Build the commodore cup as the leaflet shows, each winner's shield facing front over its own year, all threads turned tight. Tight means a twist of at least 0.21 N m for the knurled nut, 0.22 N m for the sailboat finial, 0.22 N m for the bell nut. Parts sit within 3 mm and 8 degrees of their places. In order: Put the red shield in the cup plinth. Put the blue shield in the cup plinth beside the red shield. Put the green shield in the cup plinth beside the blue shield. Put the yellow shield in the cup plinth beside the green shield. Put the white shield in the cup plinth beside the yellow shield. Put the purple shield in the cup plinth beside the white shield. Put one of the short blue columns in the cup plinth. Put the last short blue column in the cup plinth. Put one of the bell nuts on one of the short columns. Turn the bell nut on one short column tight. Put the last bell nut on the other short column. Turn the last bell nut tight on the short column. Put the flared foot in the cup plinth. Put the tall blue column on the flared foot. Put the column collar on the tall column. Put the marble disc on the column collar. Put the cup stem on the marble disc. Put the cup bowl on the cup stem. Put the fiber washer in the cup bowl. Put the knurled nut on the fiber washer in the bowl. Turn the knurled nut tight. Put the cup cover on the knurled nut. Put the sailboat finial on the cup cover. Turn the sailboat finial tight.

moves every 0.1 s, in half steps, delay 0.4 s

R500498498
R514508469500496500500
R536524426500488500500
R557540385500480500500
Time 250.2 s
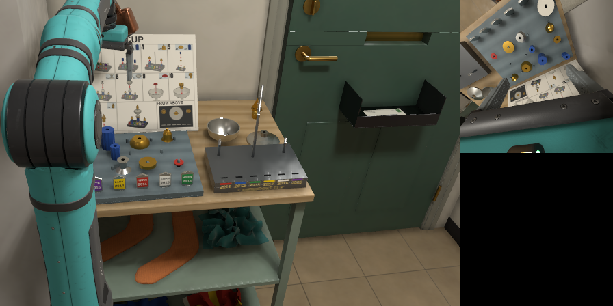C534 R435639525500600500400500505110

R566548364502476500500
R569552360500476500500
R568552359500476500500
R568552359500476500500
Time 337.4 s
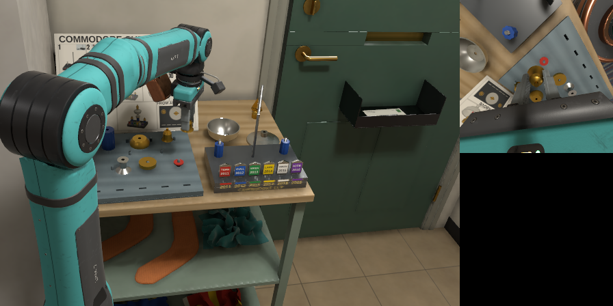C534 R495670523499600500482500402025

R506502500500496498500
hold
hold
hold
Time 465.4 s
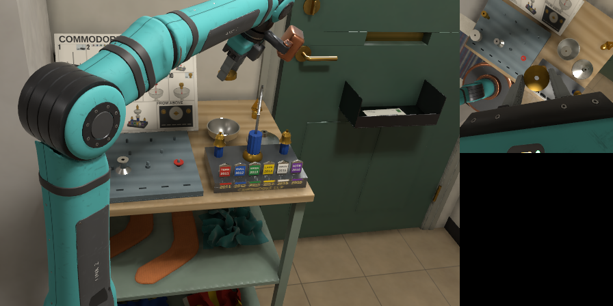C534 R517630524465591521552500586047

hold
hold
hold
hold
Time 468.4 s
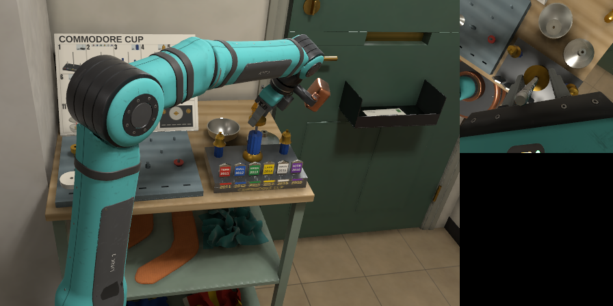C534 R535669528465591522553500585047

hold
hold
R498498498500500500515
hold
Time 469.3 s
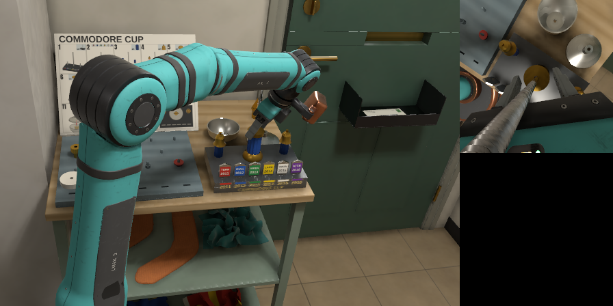C534 R535674528465591522553500585062

R565456458
R548468442
R505478426
R447486417500500500503
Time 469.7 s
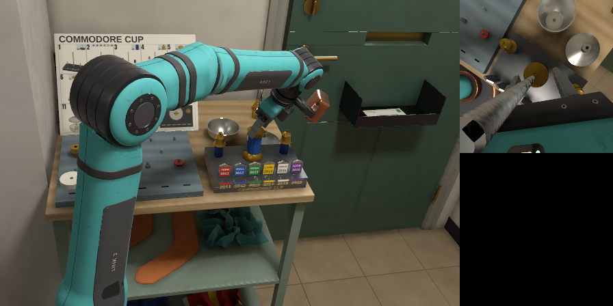C534 R538670526465591522553500585062

R399490416
R366496427500500498504
R347498441
R337498457
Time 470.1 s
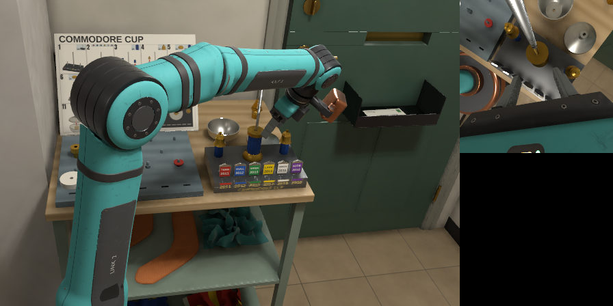C534 R543667518465591522553500585062

R335498467
R333498481498498500504
R332498499
R333506508
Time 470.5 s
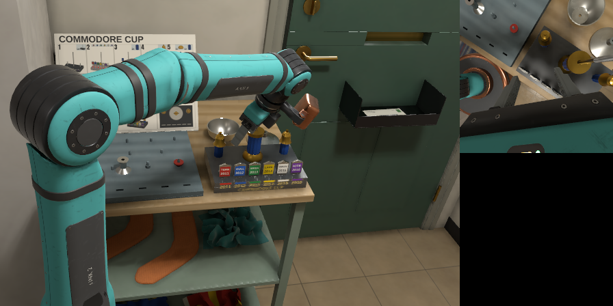C534 R518666505466591522554499584067

R335516506
R336530495
R339540481
R339548471
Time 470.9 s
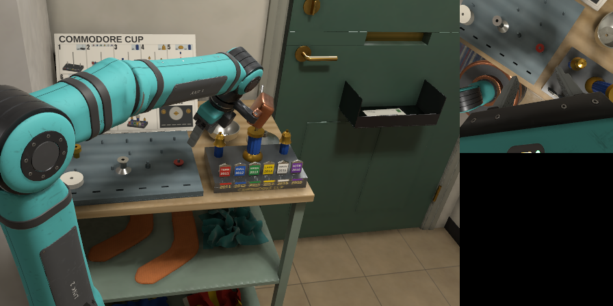C534 R494666504466592521553500585071

R341550465
R341552465
R340552465
R342552466
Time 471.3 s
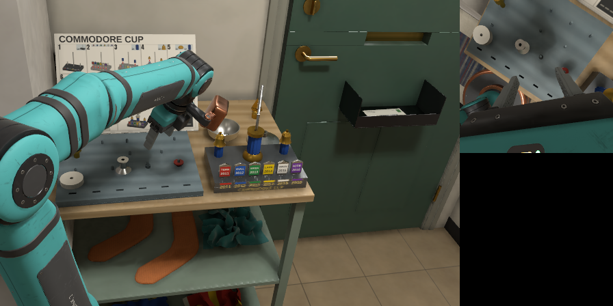C534 R464673502466592521553500585071

R346552465
R361552467
R386554475
R421544482
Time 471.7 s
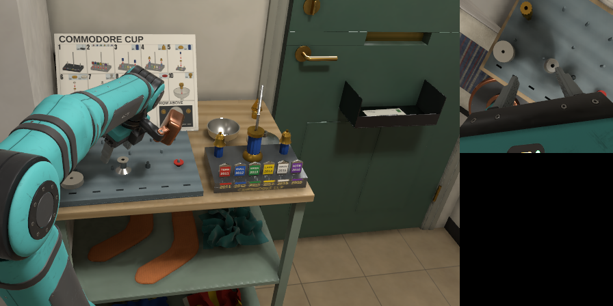C534 R438682497467592521553500585071

R456528490
hold
R494502497
hold
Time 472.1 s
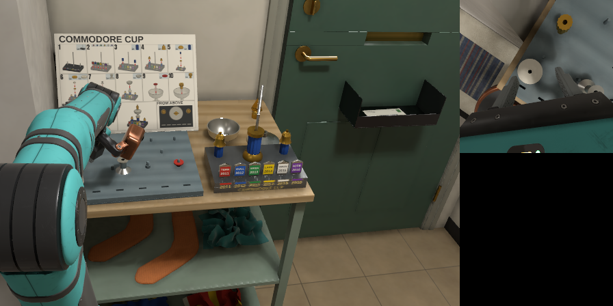C534 R418691492467592521553500585071

hold
hold
hold
R502498500
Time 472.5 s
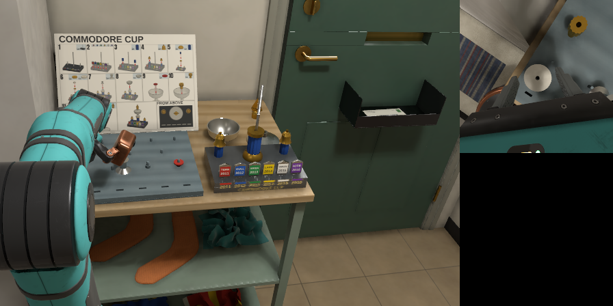C534 R416693492466591521553500585071

hold
hold
R502498498
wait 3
R501518496
R501536494
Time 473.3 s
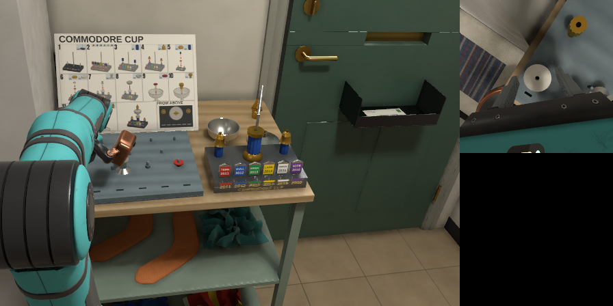C534 R416693492466591521553500585071

R501536494
R500522498
R500508498
hold
hold
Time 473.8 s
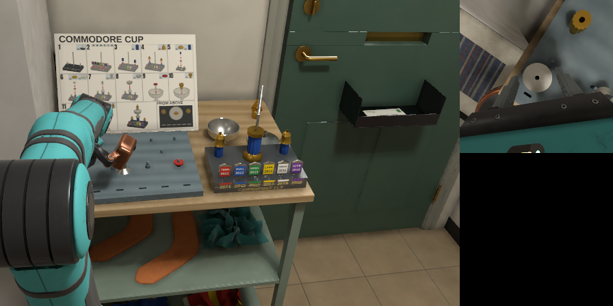C534 R416697491466591521553500585071

R500498498502498500460
R500498498502498500460
R500498498500500500460
R500498498500500500490
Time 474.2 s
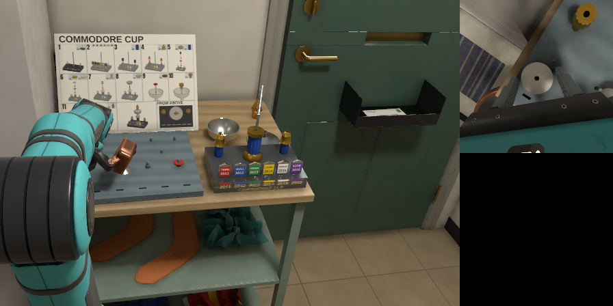C534 R416698491466591521553500585071

R500498498500500500490
R500498498500500500490
hold
hold
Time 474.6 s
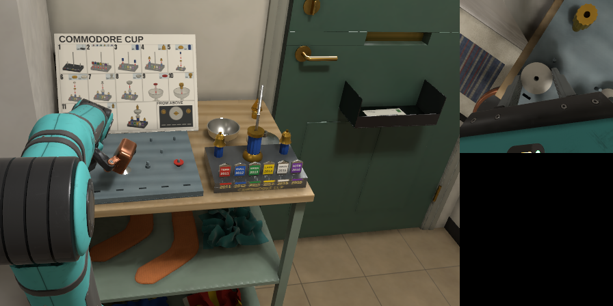C534 R416698491466591521552500585057

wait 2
R502474500
R508448501
R535416510500496500500
R565400518500494500500
R590390525500492500500
R602386529500490500500
R605384530500490500500
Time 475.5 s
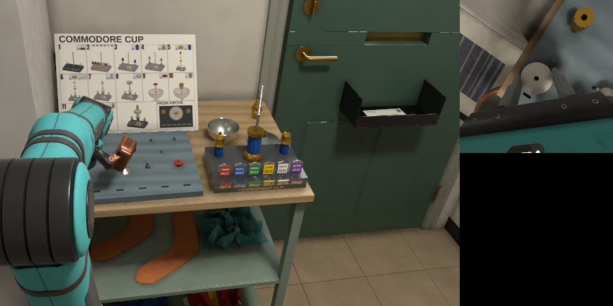C534 R417694491466591521552500585057

R607384531500490500500
R608384531500490498500
R610386530500490498500
R609384530500488498500
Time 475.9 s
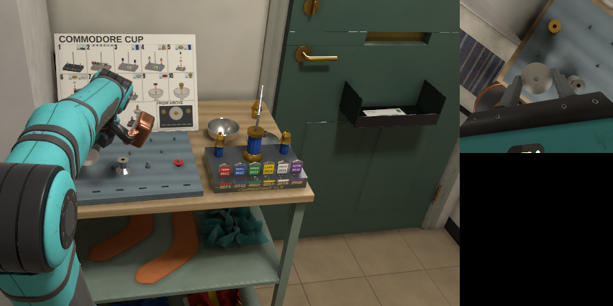C534 R431676496464591520548500588057

R609386531500488500500
R610386533500490500500
R612392533500490500500
R617404533500490500500
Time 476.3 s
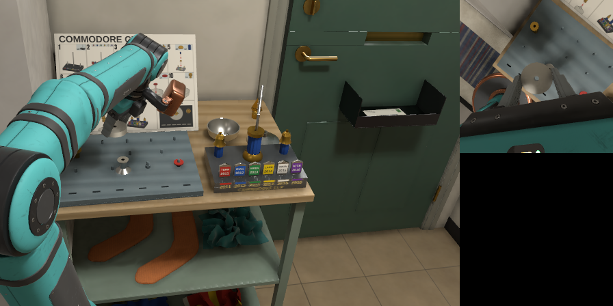C534 R446660500463591518544500590057

R623420534500490500500
R632444539500490500500
R640464541500490498500
R647482543500488498500
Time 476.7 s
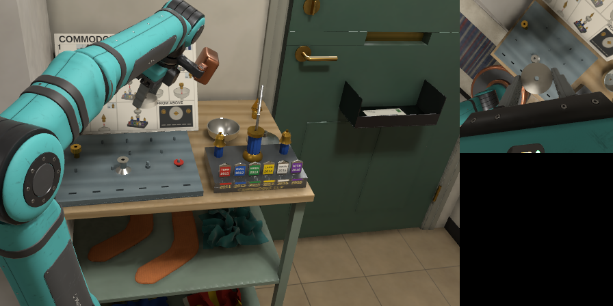C534 R467639507462591515538500593057

R651492544500488498500
R652498545500490500500
R653500546500490500500
R651500546500490500500
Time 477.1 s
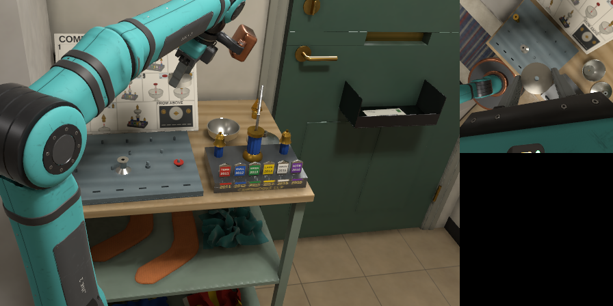C534 R488630513462591513532500595057

R645502545500490500500
R620510535500492500500
R589520525500494498500
R551518512
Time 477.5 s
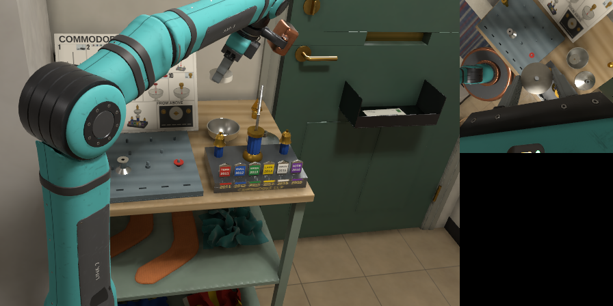C534 R514629521461591511526500596057

hold
hold
hold
hold
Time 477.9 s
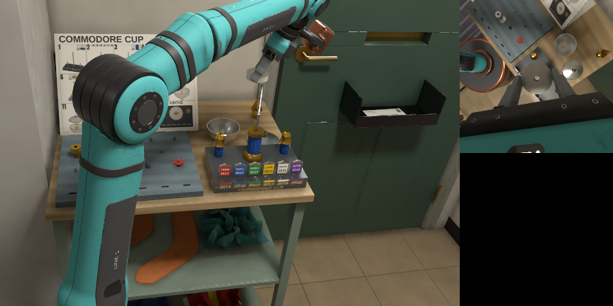C534 R533632527460591509522500598057

R498504502
R497510503
R497516503
R498518502
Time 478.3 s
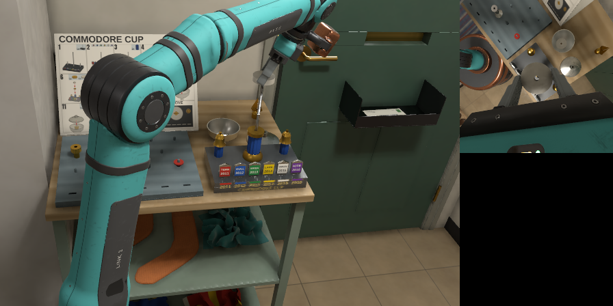C534 R535633527461592509521500598057

R498518500
R497516497
hold
hold
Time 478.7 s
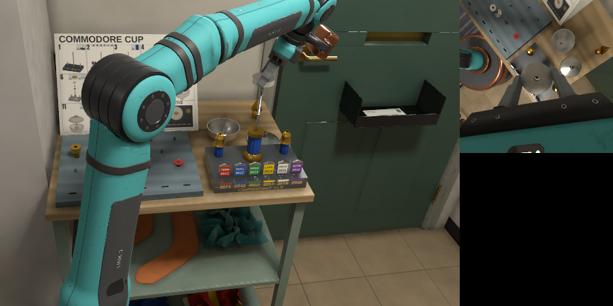C534 R535635528461592509521500598057

R498498498
hold
hold
R498532498
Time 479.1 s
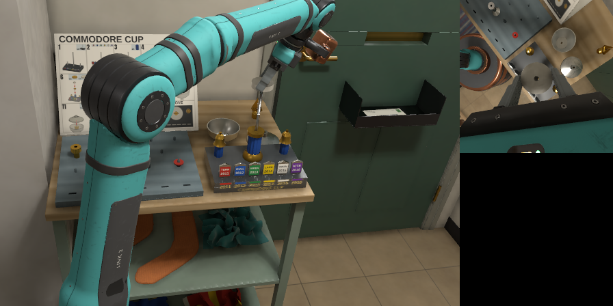C534 R535638528461592509521500598057

R498568498
R498600498
R498608500
R498608498
R498602498500500500500
